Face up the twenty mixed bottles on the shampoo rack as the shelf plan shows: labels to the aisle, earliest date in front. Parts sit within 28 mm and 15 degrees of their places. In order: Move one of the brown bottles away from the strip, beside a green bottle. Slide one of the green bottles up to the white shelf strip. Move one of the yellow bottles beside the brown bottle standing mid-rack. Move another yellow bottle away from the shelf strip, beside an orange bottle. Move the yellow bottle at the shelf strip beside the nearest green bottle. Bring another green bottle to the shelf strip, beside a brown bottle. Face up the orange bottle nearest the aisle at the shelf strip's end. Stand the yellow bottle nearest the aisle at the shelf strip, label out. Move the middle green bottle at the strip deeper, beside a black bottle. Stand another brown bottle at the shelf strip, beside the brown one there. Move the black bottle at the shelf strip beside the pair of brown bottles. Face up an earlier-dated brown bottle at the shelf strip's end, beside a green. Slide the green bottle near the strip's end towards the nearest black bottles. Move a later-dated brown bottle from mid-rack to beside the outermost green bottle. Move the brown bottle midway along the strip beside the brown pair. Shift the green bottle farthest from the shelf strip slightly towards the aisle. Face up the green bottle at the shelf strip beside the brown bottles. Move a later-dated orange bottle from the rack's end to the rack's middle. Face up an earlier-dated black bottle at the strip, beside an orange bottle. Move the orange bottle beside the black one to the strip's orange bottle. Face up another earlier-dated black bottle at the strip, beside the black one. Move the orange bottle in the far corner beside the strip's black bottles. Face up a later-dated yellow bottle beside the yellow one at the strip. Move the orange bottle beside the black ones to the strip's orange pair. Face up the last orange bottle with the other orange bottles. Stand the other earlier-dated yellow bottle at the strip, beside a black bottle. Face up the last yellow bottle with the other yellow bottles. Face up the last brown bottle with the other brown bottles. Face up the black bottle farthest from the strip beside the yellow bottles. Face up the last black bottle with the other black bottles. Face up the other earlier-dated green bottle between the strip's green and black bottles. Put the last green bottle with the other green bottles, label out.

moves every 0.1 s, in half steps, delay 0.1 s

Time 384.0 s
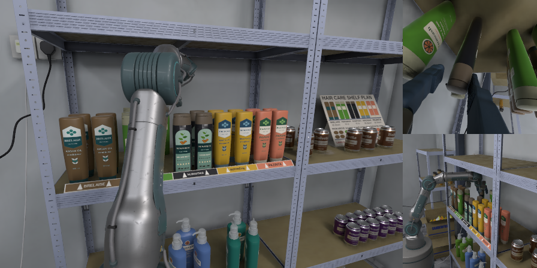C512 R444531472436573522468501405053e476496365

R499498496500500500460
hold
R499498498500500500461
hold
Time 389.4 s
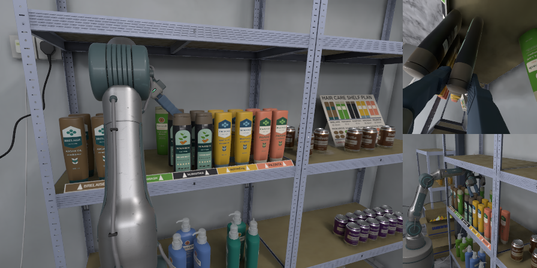C512 R479530461565573520470500595039e462493357

hold
hold
R499498496
hold
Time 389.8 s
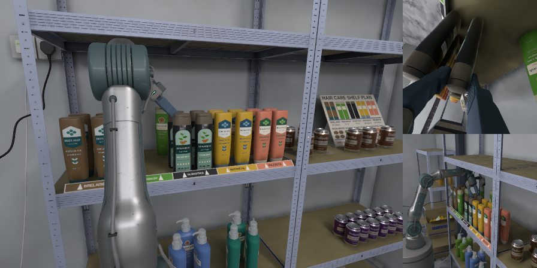C512 R479531461565573520470500595039e462493357

hold
hold
R500500500499500502514
R499500502499500502507
hold
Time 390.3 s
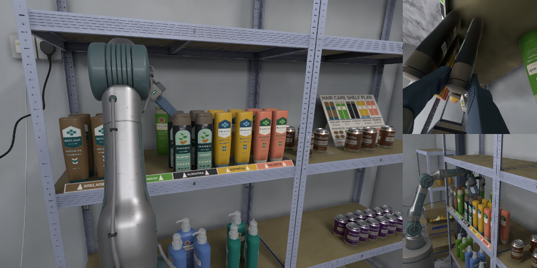C512 R479531461565573520470500595045e462493358

hold
hold
hold
hold
hold
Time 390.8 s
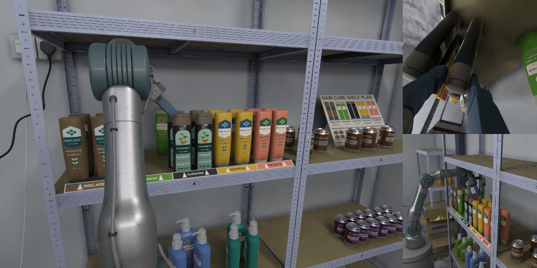C512 R479531462565574520470500595046e462493358

R491484495502500494500
R480470491504500489500
R472462489505500485500
R472460489505500485500
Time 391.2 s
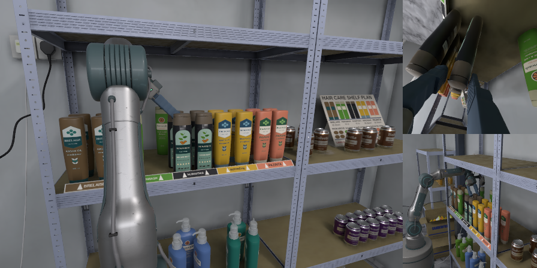C512 R476526461569569522470500595046e460493357

R472460489505502485500
R472460490505502485507
R473464491505500485500
R478468491504500487500
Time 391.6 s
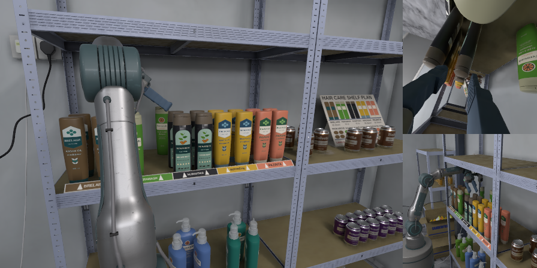C512 R470518459576560524470500595053e457494358

R488478492
hold
hold
hold
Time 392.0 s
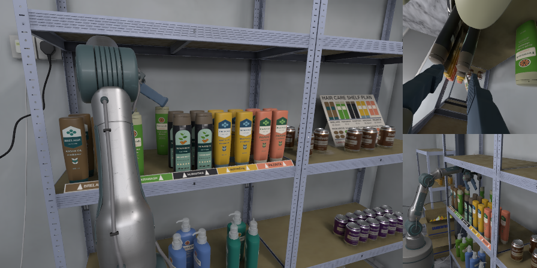C512 R468516458578557524470500595053e456494358

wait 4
R503498499
hold
hold
hold
B500498500
B500492500
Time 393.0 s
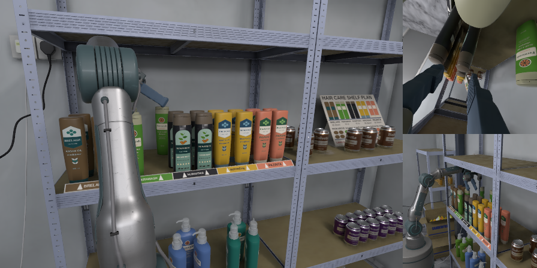C512 R468516458578557524470500595053e456494358

R503498497 B500482500
B500472500
B501463500
B501455500
